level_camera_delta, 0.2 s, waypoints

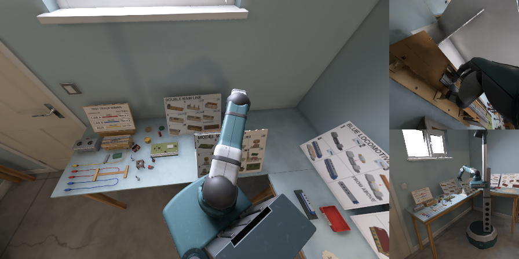R 235 774 597, -25 97 0, 0 0 -100, 1, tips 19 34 106, 21 55 107, 7 45 64. Base. Camera 858, 0 78 62, 100 0 0

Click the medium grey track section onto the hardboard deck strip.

R495502499500500499499t501516491i502485492m500500499 B500500500
